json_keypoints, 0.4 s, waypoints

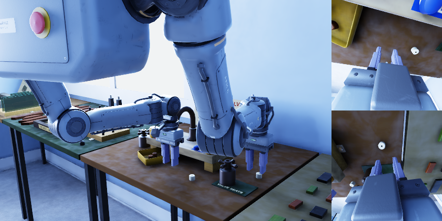R 577 -187 56, 6 1 -100, -10 -99 -1, 34. L 501 106 50, 0 0 -100, -17 -99 0, 32. Base. Camera -411 -505 496, 80 55 -23, 56 -83 -4
{"right": {"points": [570.3, -188.5, 175.6, 580.1, -160.4, 56.2, 574.6, -214.6, 55.4]}, "left": {"points": [500.6, 106.3, 169.7, 496.7, 80.3, 49.7, 505.5, 132.0, 49.7]}, "base": [0.0, 0.0, 0.000]}

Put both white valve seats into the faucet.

{"right": {"points": [619.3, -185.4, 156.8, 624.3, -159.2, 36.7, 613.7, -212.6, 36.9]}, "left": {"points": [490.8, 10.4, 156.6, 485.4, -15.2, 36.6, 495.7, 36.3, 36.6]}}
